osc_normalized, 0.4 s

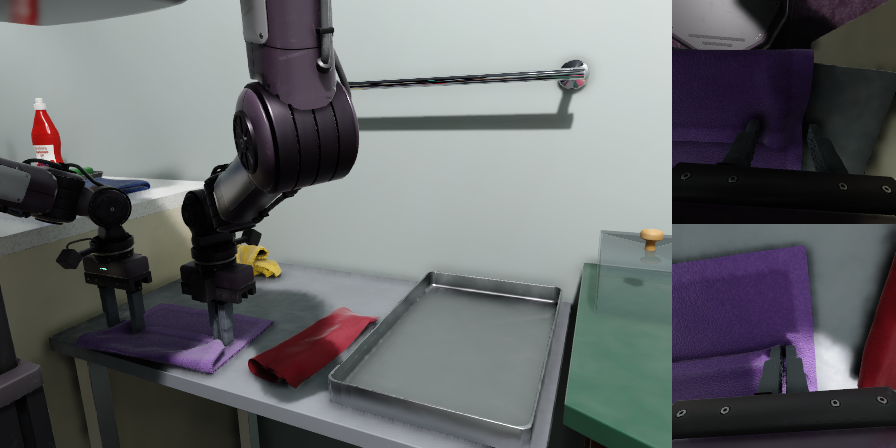R 315 71 739, 0 1 -100, 0 -100 -1, 4. L 295 271 738, 0 -1 -100, 1 100 -1, 53. Base. Camera -257 -432 1104, 86 44 -25, 44 -90 -4

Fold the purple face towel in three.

[0.042, -0.074, -0.006, 0.000, 0.000, 0.000, 0.92, 0.000, 0.000, 0.000, 0.000, 0.000, 0.000, 0.05, 0.000, 0.000, 0.000]
